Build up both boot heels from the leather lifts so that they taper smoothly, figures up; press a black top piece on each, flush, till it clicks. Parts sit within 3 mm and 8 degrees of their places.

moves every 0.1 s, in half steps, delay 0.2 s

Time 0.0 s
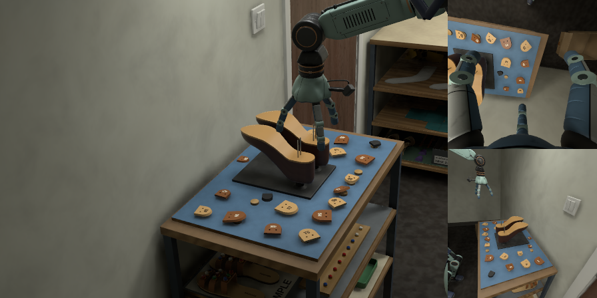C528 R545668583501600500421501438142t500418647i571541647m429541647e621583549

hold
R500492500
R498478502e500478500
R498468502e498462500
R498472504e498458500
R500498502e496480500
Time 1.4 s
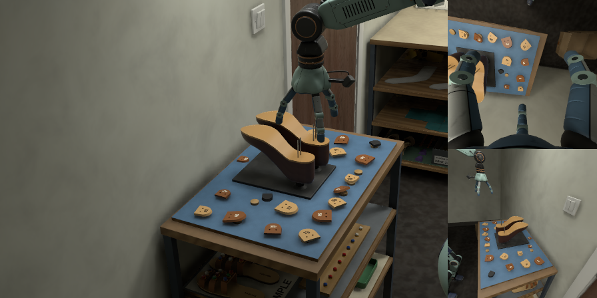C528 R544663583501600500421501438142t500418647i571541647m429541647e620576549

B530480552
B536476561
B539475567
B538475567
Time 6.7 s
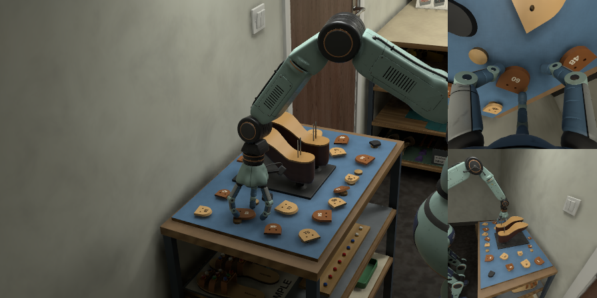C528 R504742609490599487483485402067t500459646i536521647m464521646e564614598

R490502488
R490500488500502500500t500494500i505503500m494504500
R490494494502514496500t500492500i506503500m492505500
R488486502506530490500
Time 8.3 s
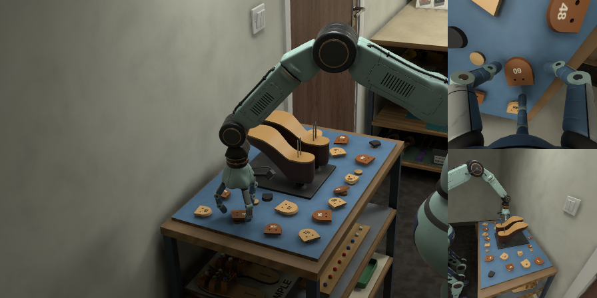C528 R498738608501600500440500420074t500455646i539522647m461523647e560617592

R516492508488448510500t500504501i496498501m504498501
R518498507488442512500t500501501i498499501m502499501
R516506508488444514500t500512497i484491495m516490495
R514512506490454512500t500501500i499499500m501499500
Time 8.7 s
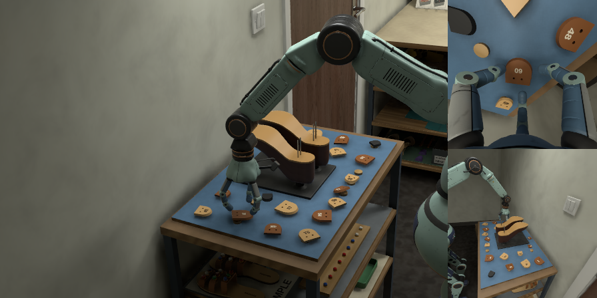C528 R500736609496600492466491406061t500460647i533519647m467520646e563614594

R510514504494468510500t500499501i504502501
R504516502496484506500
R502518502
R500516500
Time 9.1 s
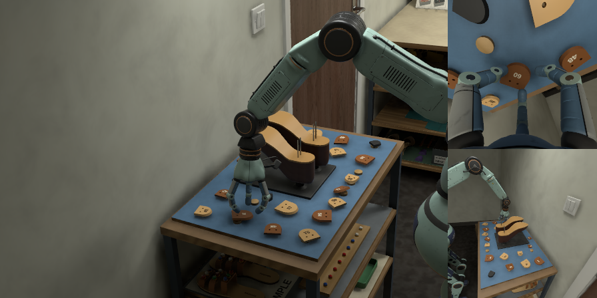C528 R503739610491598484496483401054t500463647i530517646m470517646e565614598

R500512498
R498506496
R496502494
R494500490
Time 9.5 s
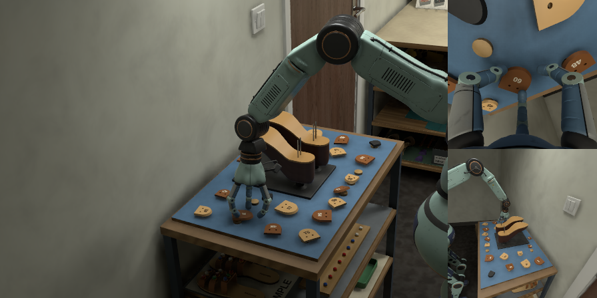C528 R503742610491598483497483402057t500463647i532518647m468518646e564616599

R492500488
R492500488
R492500488502500498500t500494500i505503500m494504500
R492494492504512494500t500486500i511506500m487508500
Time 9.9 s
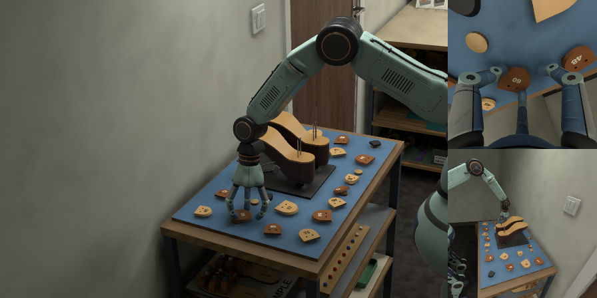C528 R502742608491598483497483402057t500463647i532518647m468518646e563616598

R490486498508528490500t500486499m489506500
R484484498514542486500t500494500m495503500
R478490497516550484500
R480496499516546488500t500502500
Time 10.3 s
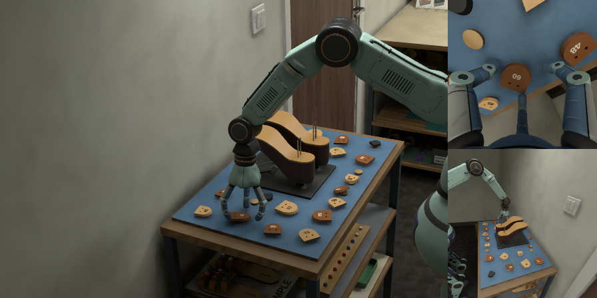C528 R500740607494599489482488402081t500450646i541523647m458524647e562616596

R486498498512536492500
R492498500508520496500
R498500500
hold
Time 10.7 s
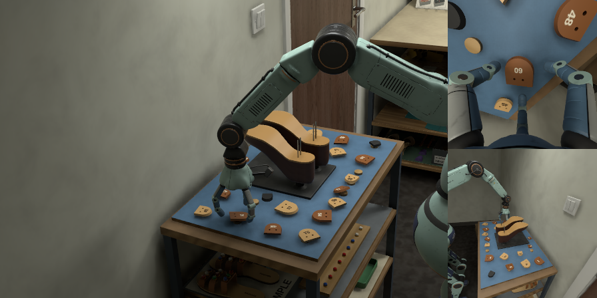C528 R496739607501600500453500412081t500451647i542524647m458524647e559619591

hold
R504494502496494502500t500512500i490494500m510494500
R508488502494488504500
R512488504492480506500t500512500i489494500m510494500
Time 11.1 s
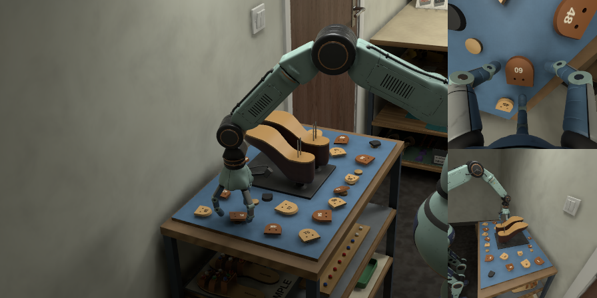C528 R496739607501600500453501412080t500452647i542524647m458524647e559619591

R514490506490472508500t500503499i496498499m504498499
R516496508486468510500t500511497i486492496m514492496
R518498507486464510500t500503499i496498499m504498499
R518504507488466512500t500511498i486492496m513492496
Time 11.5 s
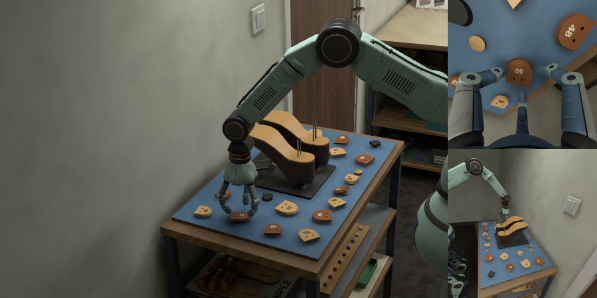C528 R499736607496600493469492405055t500465646i531517646m469518646e562615593

R516508506490470512500t500497502i502501502m497501502
R512510506492476510500t500505499i493496498m507496498
R510512504494484506500t500495502i507504503m494504503
R506516502t500497501m495503502
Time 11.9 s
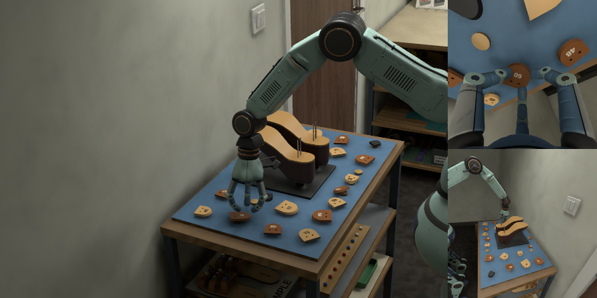C528 R502737608491598483493483402038t500471645i522513645m477513645e565614598

R502518500500498500500
R500516498500498500500i503502500
R498512498
R496506496
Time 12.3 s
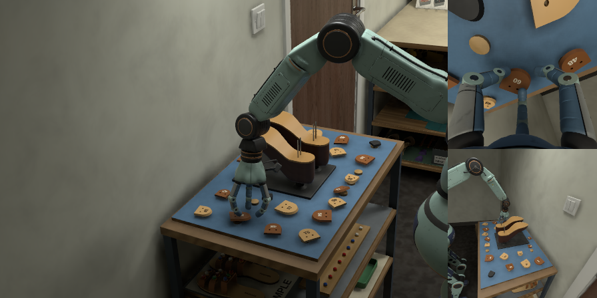C528 R503741609490598481499481402046t500469646i527515647m473515647e565615599

R492502492
R490500488
R488500486500502500500t500494500i505503500m494503500
R488492492504514496500t500487500i511506500m488507500
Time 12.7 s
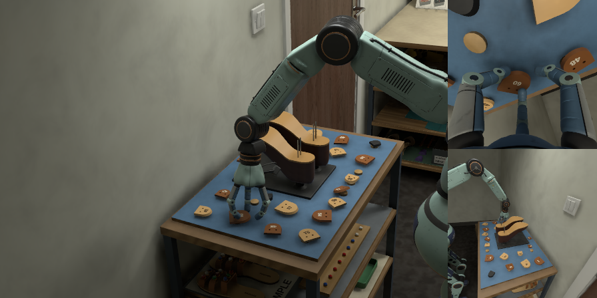C528 R502742607490598481499480402047t500468646i528516646m473516647e564616599

R488486498510526490500m490506500
R482484499516540484500
R476488497519550481500
R478496497518544483500
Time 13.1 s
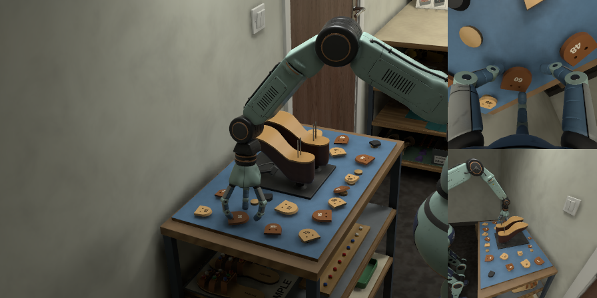C528 R499740606493599487485486402070t500457646i537521646m463521647e563616596

R484500498514534490500
R492500502508520494500
hold
R500500500
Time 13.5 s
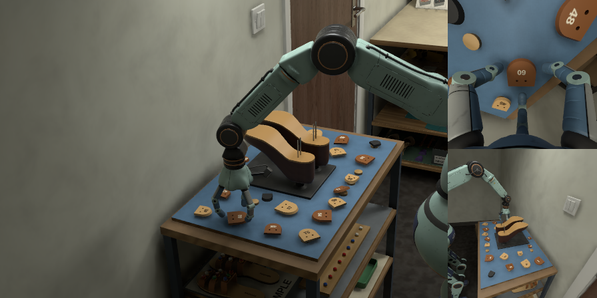C528 R495739606501600500456501410072t500456646i538522646m462522647e559619591

hold
R500502500
R500512500
R500522500
R498522500
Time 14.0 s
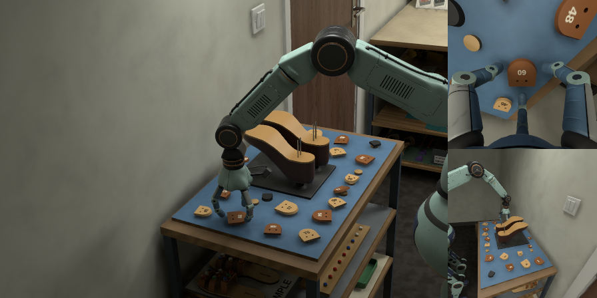C528 R495739606502600500455501411072t500456646i538522646m462522647e559620591

R500516500t500506500i495497500m505497500
Rt500502500i498499500m502499500
Rt500505499i493496499m507496499
R500500500t500505500i496498500m505497500
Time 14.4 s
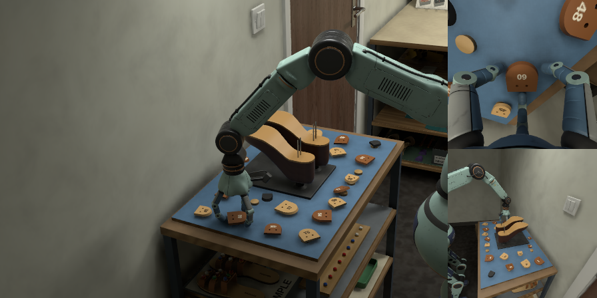C528 R495743606502600500455501410068t500459646i537521646m464521647e557622591

Ri496498500
Rt500504501i497498501m503498501
Rt500501500i498499500m503498499
Rt500506498i492496498m508495497
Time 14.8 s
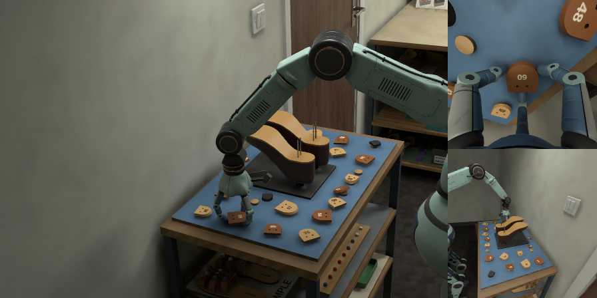C528 R495743606501600500455501410058t500463646i532518646m468518647e557622591

Rt500510497i487493496m513492495
Rt500511497i487492496m513492496
Rt500510497
hold
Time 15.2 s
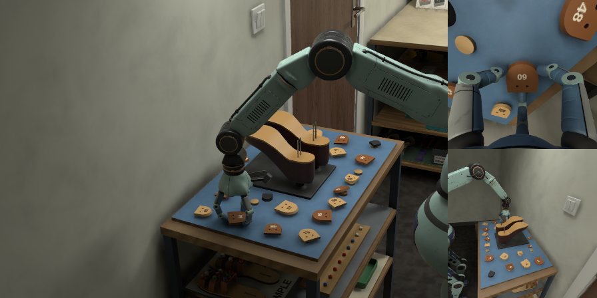C528 R495743606502600500455501410054t500464646i531518646m470517646e557622591

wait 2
R500498500
R500488500
R502468502
R510432510500502500500
R523402519500504500500
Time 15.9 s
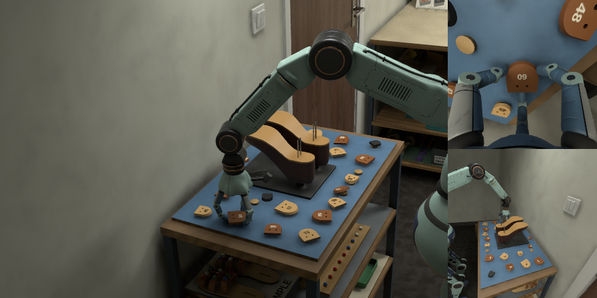C528 R495742606501600500455501410054t500464646i531517646m470517646e558622591

R543392537500510500500
R560394554500516498500
R568402562500518498500
R572406566500518498500
